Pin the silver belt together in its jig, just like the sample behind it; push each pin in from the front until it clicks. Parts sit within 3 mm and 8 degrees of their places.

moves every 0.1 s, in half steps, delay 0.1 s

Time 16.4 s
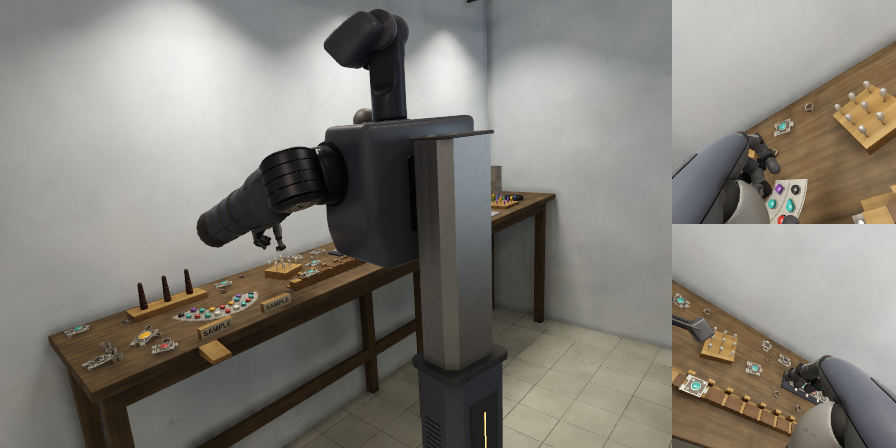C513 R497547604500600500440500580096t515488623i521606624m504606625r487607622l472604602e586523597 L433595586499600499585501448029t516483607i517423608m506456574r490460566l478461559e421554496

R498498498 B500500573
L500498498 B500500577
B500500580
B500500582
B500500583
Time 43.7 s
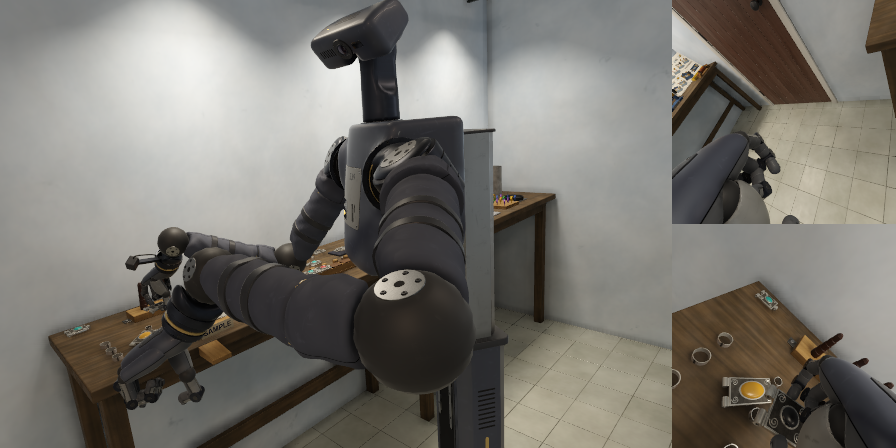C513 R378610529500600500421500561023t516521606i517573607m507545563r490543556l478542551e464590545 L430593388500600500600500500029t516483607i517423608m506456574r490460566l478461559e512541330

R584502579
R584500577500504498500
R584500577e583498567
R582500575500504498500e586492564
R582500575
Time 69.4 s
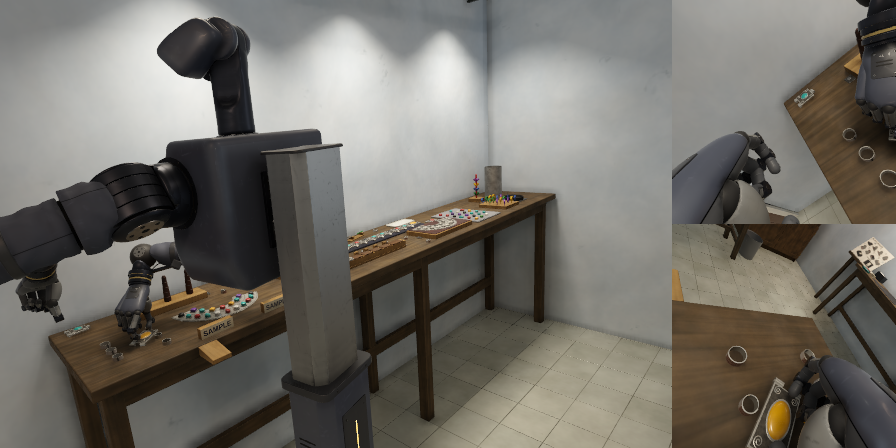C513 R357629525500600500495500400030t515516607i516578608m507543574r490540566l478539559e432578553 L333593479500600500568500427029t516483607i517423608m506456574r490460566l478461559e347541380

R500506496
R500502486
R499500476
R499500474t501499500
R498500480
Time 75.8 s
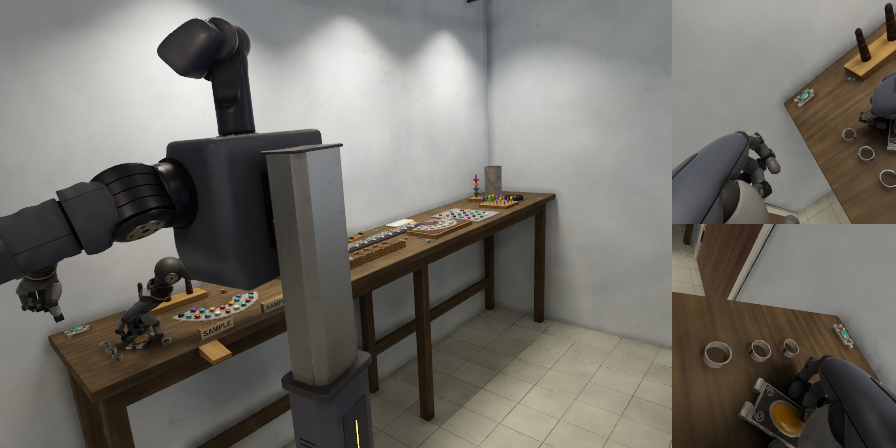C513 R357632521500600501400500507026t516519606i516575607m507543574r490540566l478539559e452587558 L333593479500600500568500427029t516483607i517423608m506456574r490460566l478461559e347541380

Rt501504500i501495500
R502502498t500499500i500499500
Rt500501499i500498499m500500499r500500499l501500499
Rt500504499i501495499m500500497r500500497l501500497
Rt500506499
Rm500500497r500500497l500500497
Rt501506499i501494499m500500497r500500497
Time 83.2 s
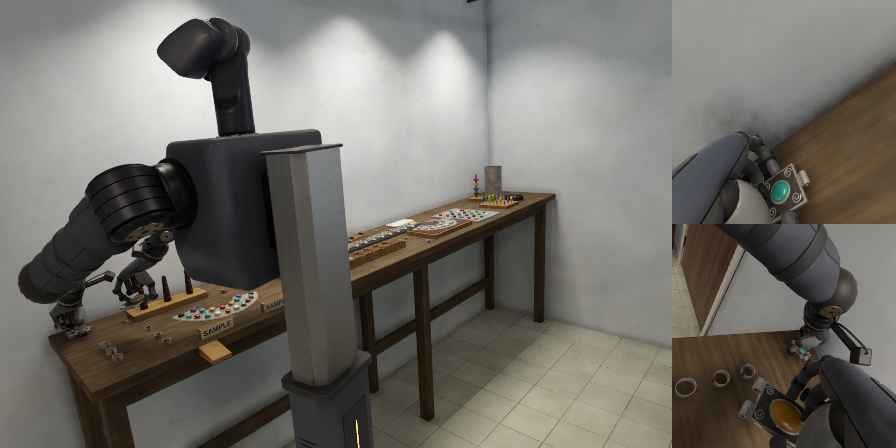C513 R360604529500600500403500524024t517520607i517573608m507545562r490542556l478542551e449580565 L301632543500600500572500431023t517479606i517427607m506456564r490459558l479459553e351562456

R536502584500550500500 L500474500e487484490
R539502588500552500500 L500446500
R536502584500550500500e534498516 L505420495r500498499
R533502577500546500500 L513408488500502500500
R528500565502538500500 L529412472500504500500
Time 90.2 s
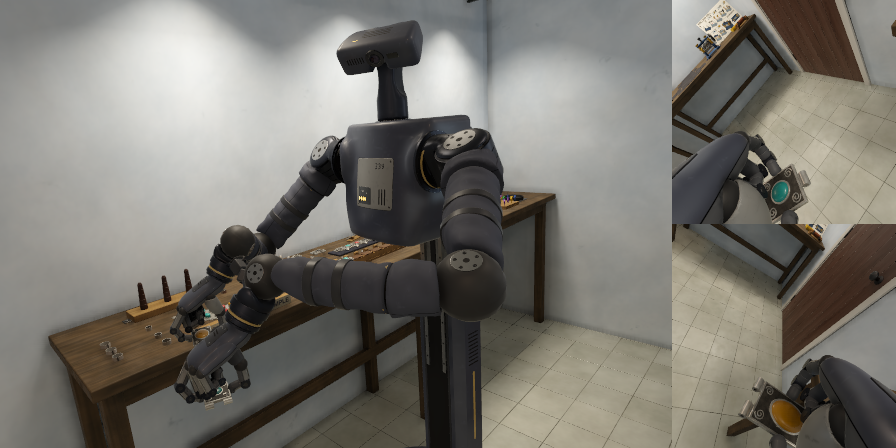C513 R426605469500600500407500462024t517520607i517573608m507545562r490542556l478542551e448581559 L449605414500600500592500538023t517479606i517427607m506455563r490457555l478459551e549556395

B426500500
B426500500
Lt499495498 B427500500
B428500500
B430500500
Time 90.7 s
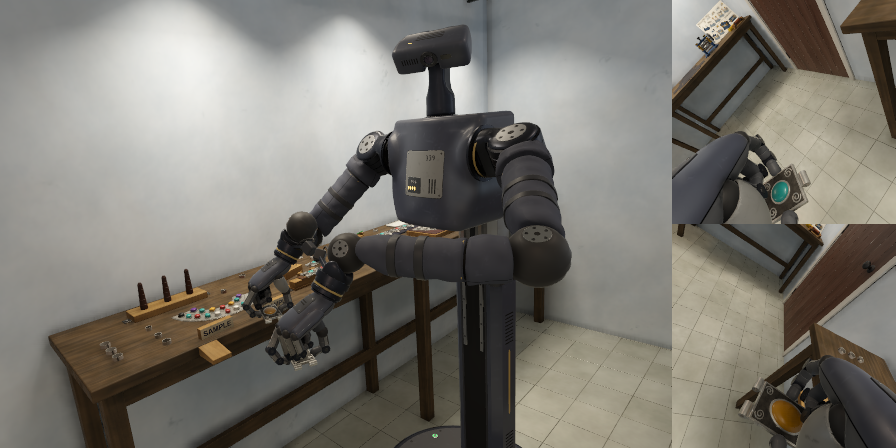C513 R458605493500600500407500462024t517520607i517573608m507545562r490542556l478542551e480581582 L481605438500600500592500538023t516479606i517427607m506455563r490457555l478459551e582556418

B433500500
B436500500
B438500500
B441500499
B445500499
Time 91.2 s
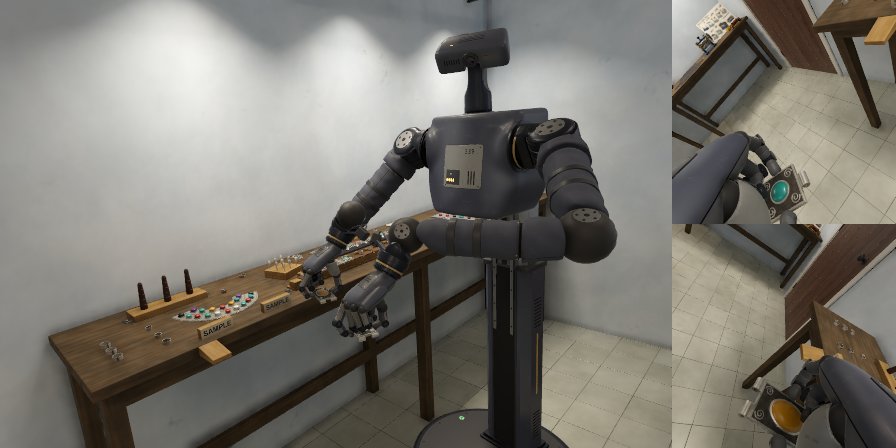C513 R490605515500600500407500462024t517520607i517573608m507545562r490542556l478542551e508581602 L512605460500600500592500538023t516479606i517427607m506455563r490457555l478459551e610556438

B449500500
B453500500
B457500500
B462500500
B466500500
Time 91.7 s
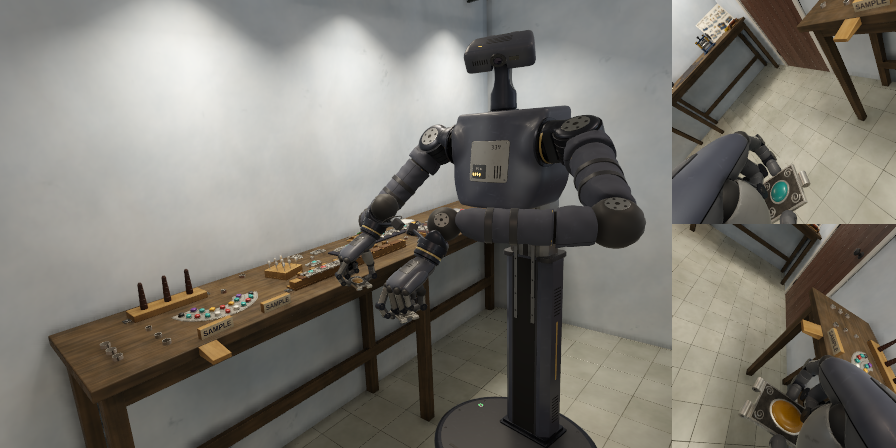C513 R508605528500600500407500462024t517520607i517573608m507545562r490542556l478542551e529581616 L531605473500600500592500538023t516479606i517427607m506455563r490457555l478459551e630556452

B471500500
B477500500
B483500500
B488500500
B493500500
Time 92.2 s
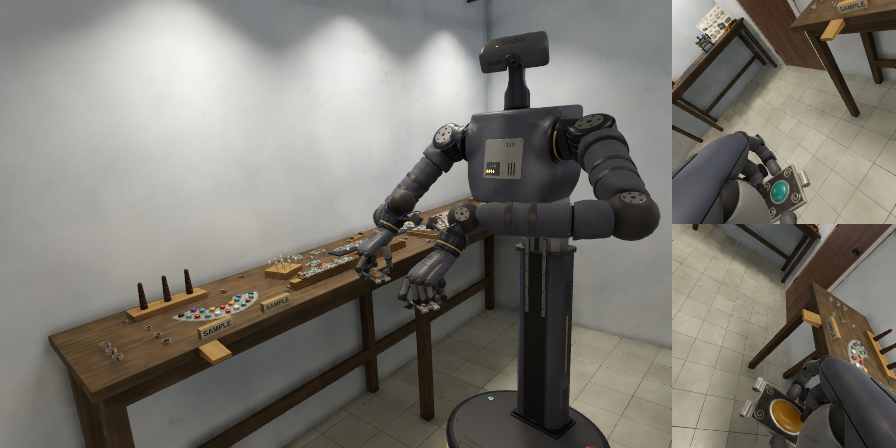C513 R519605536500600500407500462024t517520607i517573608m507545562r490542556l478542551e538581623 L542605481500600500592500538023t516479606i517427607m506455563r490457555l478459551e640556459

B497500499
B500500494
Lt501495500i501506498 B500500486
B500500476
B500500467
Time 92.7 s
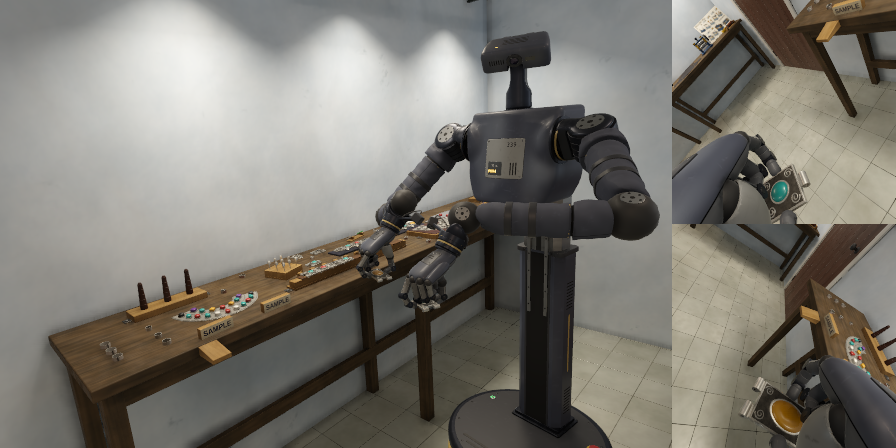C513 R518605541500600500406500466024t517520607i517573608m507545562r490542556l478542551e540581627 L539606485500600500594500535023t516479607i517427607m506455563r490457555l478459551e635556460

R500498504 L498498504 B500500460
B500500453
R498500502 B500500446
B500500439
R500500502 L500498502500502500500 B500500434
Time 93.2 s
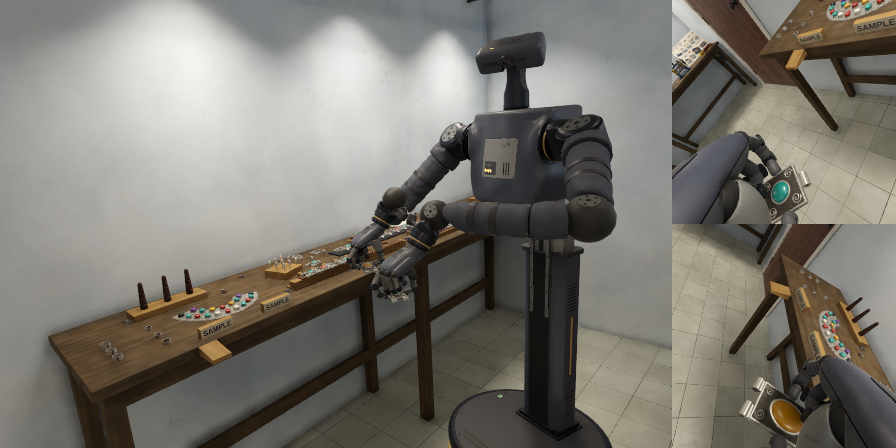C513 R511605566500600500401500484024t517520607i517573608m507545562r490542556l478542551e549581646 L521606507500600500599500517024t516479607i517427607m506455563r490457555l478459551e611556463

B500500429
B500500425
B500500422
R502498502 L500500502 B500500419
B500500417
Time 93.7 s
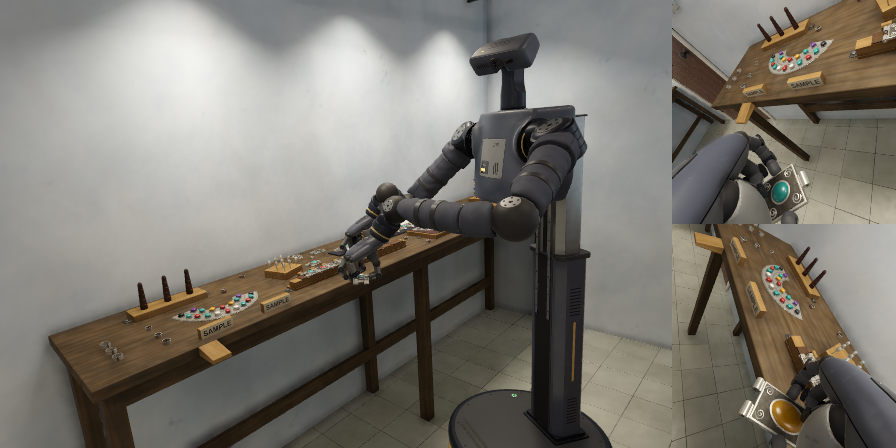C513 R510605600500600500400500509024t517520607i517573608m507545562r490542556l478542551e569581671 L505605540500600500600500491024t516479607i517427607m506455563r490457555l478459551e578556478

B500500417
B500500417
B500500418
B500500420
B500500423
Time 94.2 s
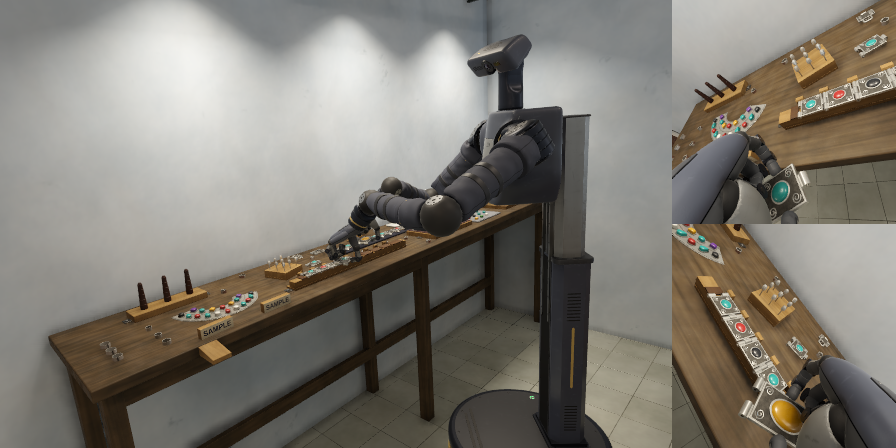C513 R520605640500600500408500539024t517520607i517573608m507545562r490542556l478542551e598581689 L497606586500600500592500461024t516479607i517427607m506455563r490457555l478459551e547556503

B500500427
B500500432
B500500438
L500498498 B500500444
R500500498 B500500450
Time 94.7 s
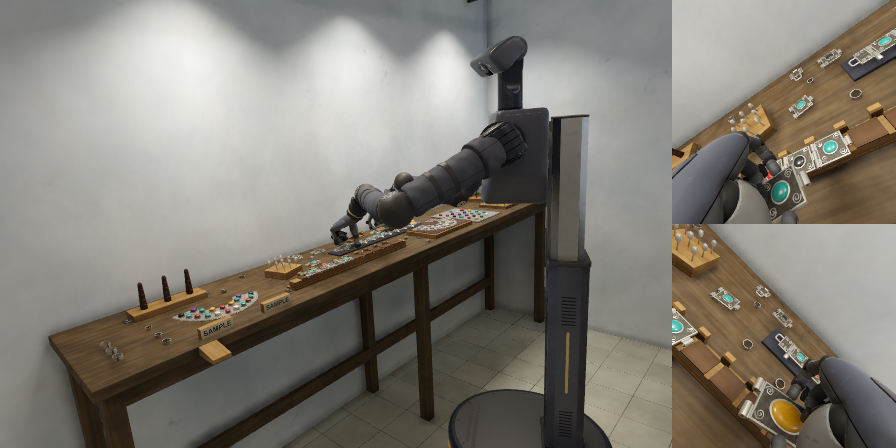C513 R538605670500600500421500561024t517520607i517573608m507545562r490542556l478542551e625581697 L501605623500600500579500438024t516479607i517427607m506455563r490457555l478459551e529556530

L500498496 B500500457
B500500465
R498498498 B500500474
B500500482
L500500498 B500500490
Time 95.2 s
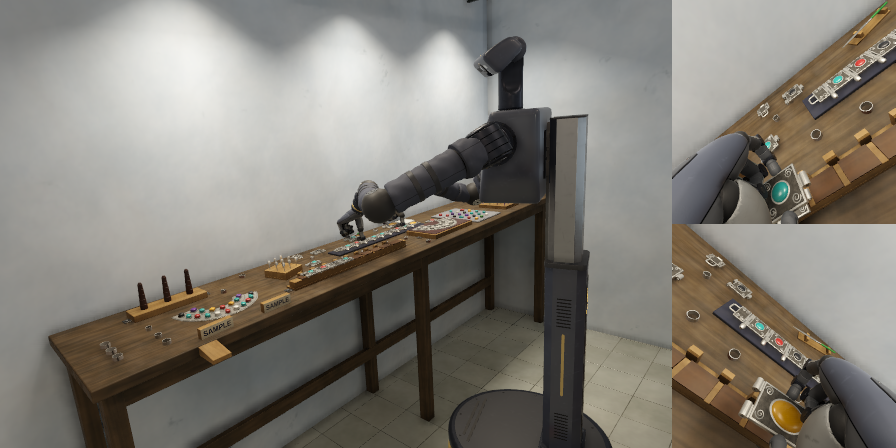C513 R550605684500600500430500572024t517520607i517573608m507545562r490542556l478542551e638581699 L507605642500600500570500428024t516479607i517427607m506455563r490457555l478459551e523556544

R500498498 L500500496502498500500
hold
R500498498 L500500498500500500500
hold
R500500500
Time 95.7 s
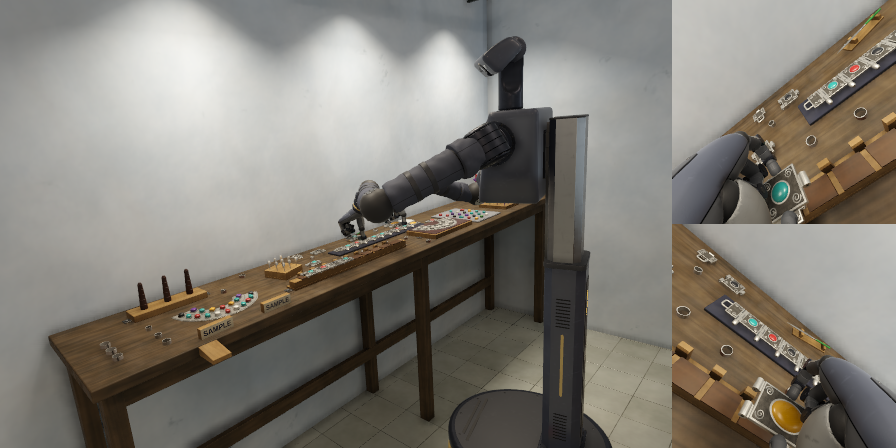C513 R551605684500600500431500572024t517520607i517573608m507545562r490542556l478542551e639581699 L508605643500600500569500428024t516479607i517427607m506455563r490457555l478459551e523556544

hold
hold
R522498512500490500500 L501514510
R543496525500480500500 L500530520
R563496539500472500500 L501544522
R572496546500466500500 L502548518
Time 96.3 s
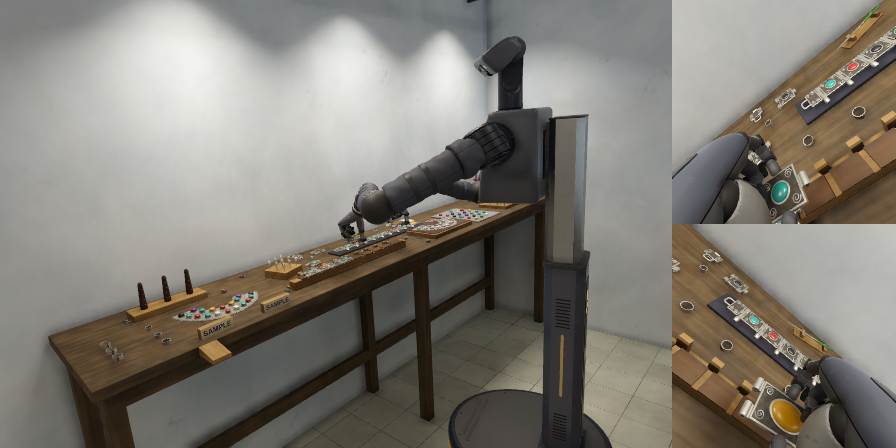C513 R557605688500600500424500565024t517520607i517573608m507545562r490542556l478542551e650579704 L508610646500600500569500428024t516480607i517427607m506455563r490457555l478459551e524559547

R576496545498464500500 L501546510
R572496542498466500500 L500538502
R561496535500472500500 L498520498
R546496527500478500500
R526498515500488500500 L500500500
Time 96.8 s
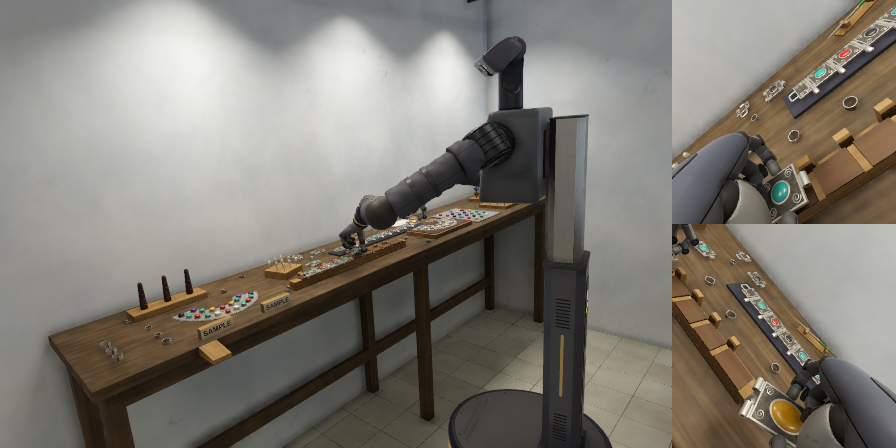C513 R575604699500600500408500540024t517520607i517573608m507545562r490542556l478542551e675566714 L508619648500600500569500428024t516480607i517427607m506455563r490457555l478459551e526563549

hold
hold
hold
hold
R500498500 L502506500498498500500
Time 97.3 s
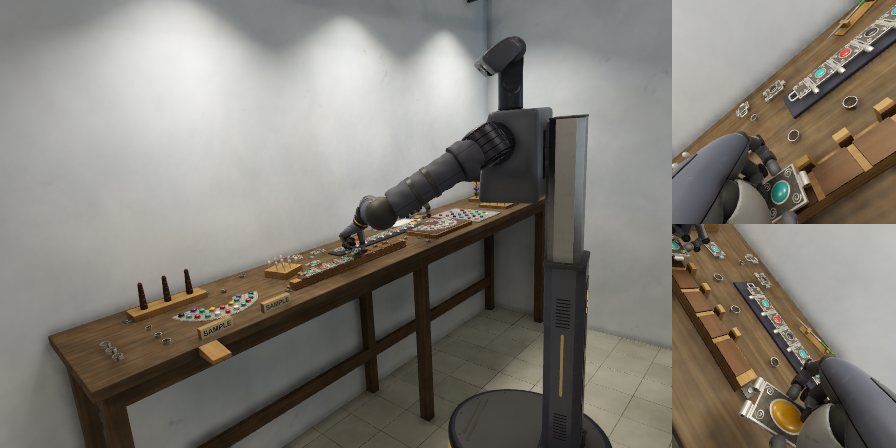C513 R577604700500600500407500537024t517520607i517573608m507545562r490542556l478542551e677564714 L508619648500600500569500428024t516480607i517427607m506455563r490457555l478459551e526563549

L504512498496496500500
L504514498
L500512500
L500510500
L502510500
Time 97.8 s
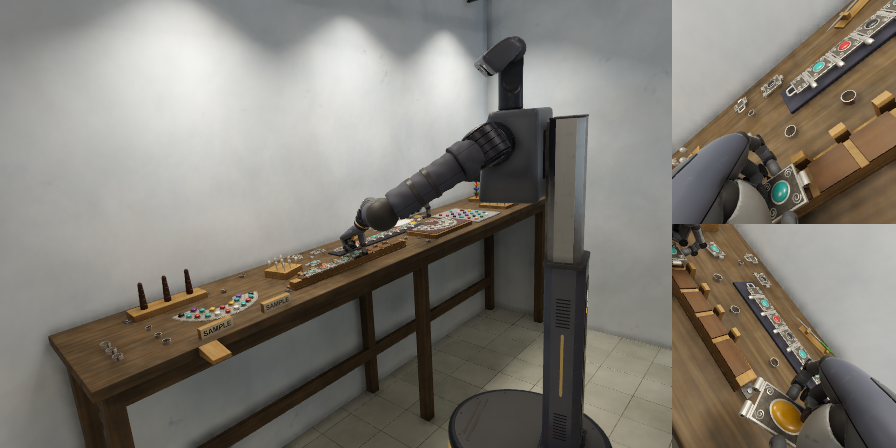C513 R577604700500600500407500537024t517520607i517573608m507545562r490542556l478542551e677564714 L508622647500600498571499429024t516480607i517427607m506455563r490457555l478459551e527564550

L502508500
L500508500t501494498i500505499
hold
hold
hold
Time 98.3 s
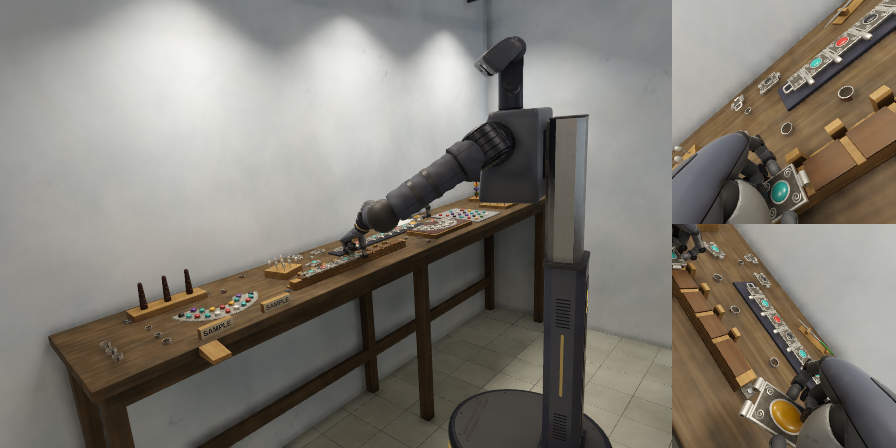C513 R577604700500600500407500537024t517520607i517573608m507545562r490542556l478542551e677564714 L508624647500600498570499429023t517479606i516427607m506455563r490457555l478459551e527565550

Lt500497499i500503499
Lt500500501i500501500
Lt500502500i500499500
Lt499503500i500497500
Lt498503500
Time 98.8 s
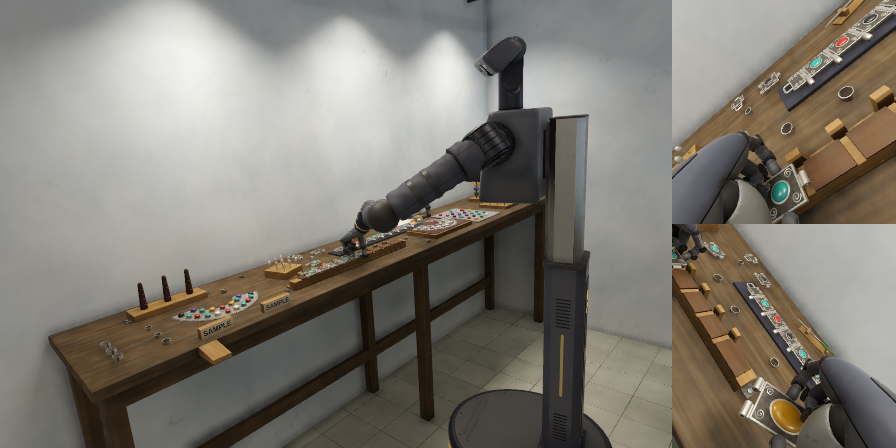C513 R577604700500600500407500537024t517520607i517573608m507545562r490542556l478542551e677564714 L508624647500600498570499429027t517481607i516425608m506455563r490457555l478459551e527565550

Lt500502500
R487502493500506500500 L500486498t500501500m500501505r500501502l501502502
R462508482500518500500e448536488 L500458498m500502507r500502506l501502505e488478497
R434514472500530500500 L501434490m500502507r500501504l500501504e482466486
R415518462500538500500 L503420473m500500506r500501506l500501503
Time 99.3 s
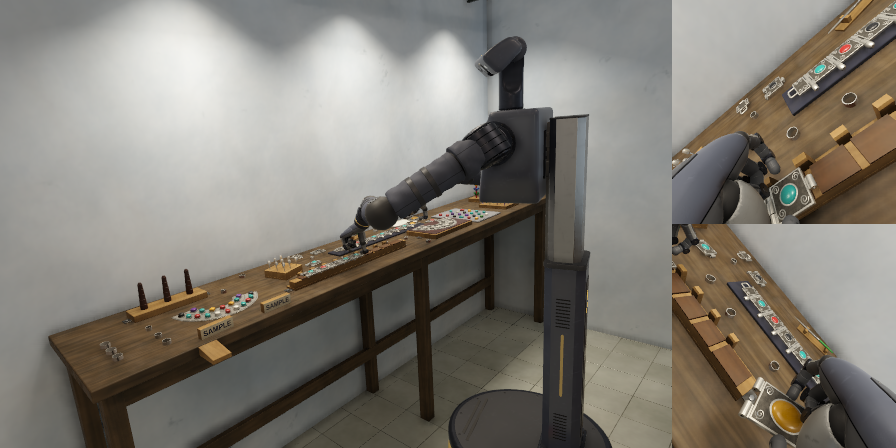C513 R569606697500600500412500548024t517520607i517573608m507545562r490542556l478542551e666571711 L508616647499600498570499429028t516483607i516423608m506457569r490459560l479461555e525561549

R410526458500542500500 L508428447m500499504r500501505l500500502
R417536460502540500500 L511452420m500499503r500501505
R440546469502530500500 L514474402r500500502l501500502
R468552484502516500500 L516488397502498500500r500500501
R489544495500506502500 L516494399l500500502
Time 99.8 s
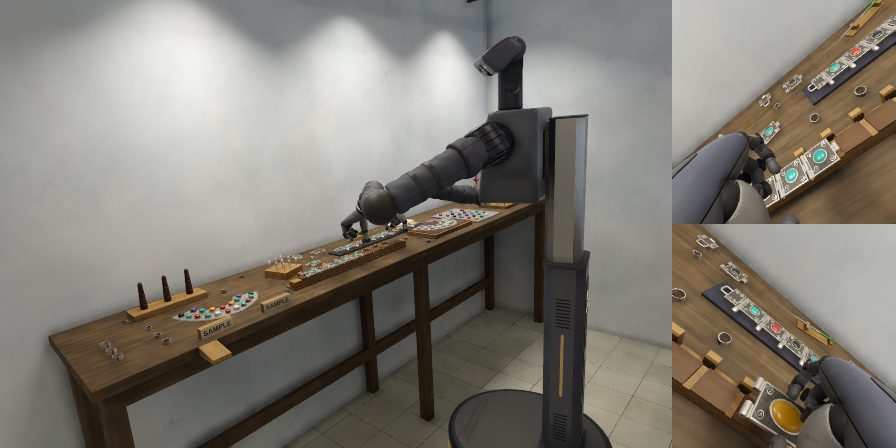C513 R551616689501600500431500572024t517520607i517573608m507545562r490542556l478542551e643584698 L511605625499600499571500430029t516483607i516423608m506456574r490460566l479461558e526554527

R500522500 L516496401l500500502
L514496412500500498500
L509498426e524462431
L506500451
L502500480500500500500
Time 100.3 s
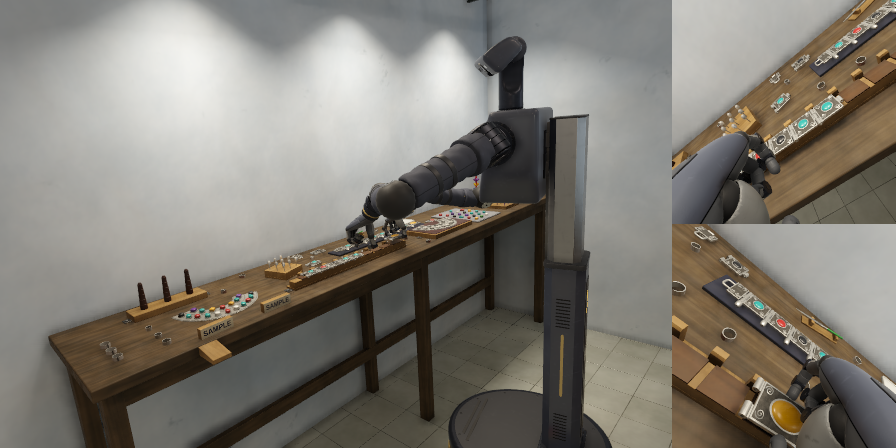C513 R551619688500600500431500572024t517520607i517573608m507545562r490542556l478542551e644585697 L514604604500600500571500430029t516483607i516423608m506456574r490460566l479461560e532546506

hold
hold
hold
R502502500500500502500
R504506502500500504500
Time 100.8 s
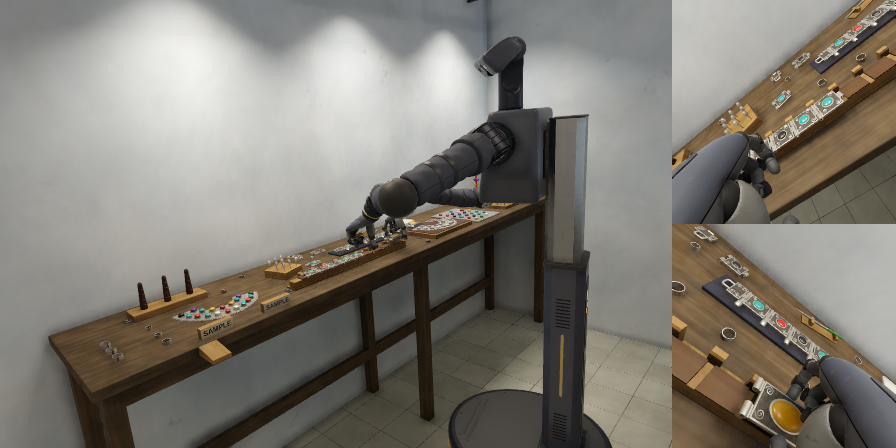C513 R551620689499600500431500572024t517520607i517573608m507545562r490542556l478542551e644585697 L514604604500600500571500430029t516483607i516423608m506456574r490460566l479461560e532545506

R504508503
R502508502500500502500
R502510500
R500512500
R500510500
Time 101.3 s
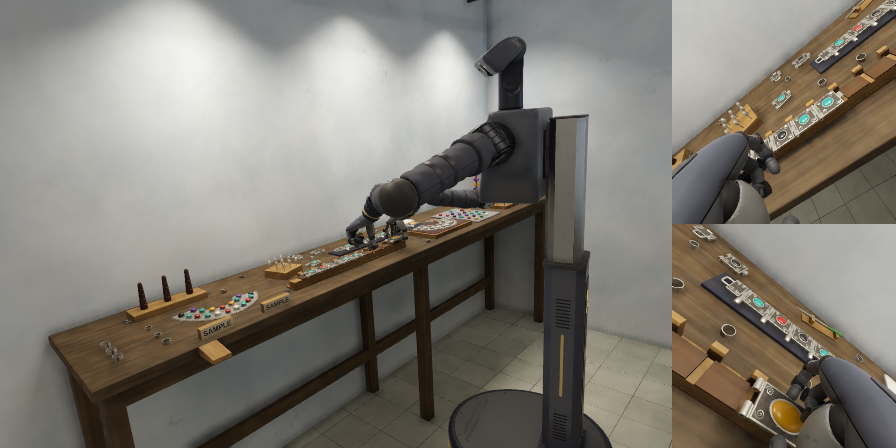C513 R551623689497600500431498572024t517520607i517573608m507545562r490542556l478542551e646586696 L514604604500600500571500430029t516483607i516423608m506456574r490460566l479461560e532545506

R500508498
R500508500e500498502
R500508500e500496504
hold
hold
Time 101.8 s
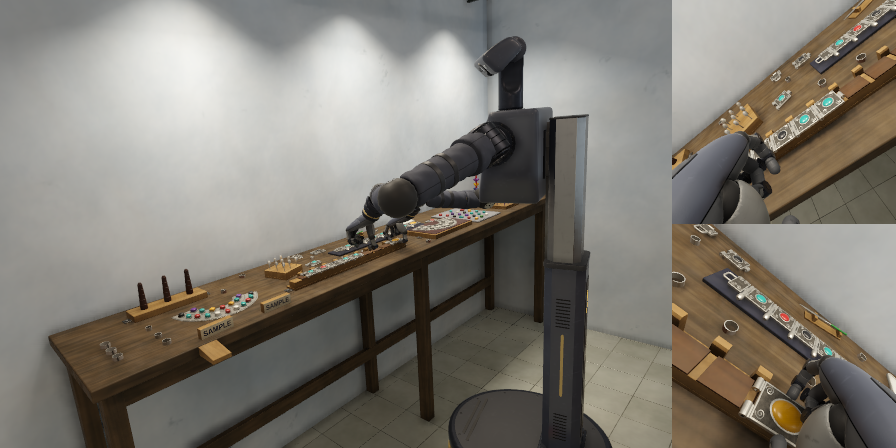C513 R551624689497600500431498572024t517521607i517573608m507545562r490542556l478542551e647586697 L514604604500600500571500430029t516483607i516423608m506456574r490460566l479461560e532545506

Rt500505499i500495498
Rt500502500i500498500
Rt500499500i500501500
Rt499498500i500502500
R500502500t498497500i500503500
Rt498497500
Rt501498500i500502500m500500501r500500501l500500501
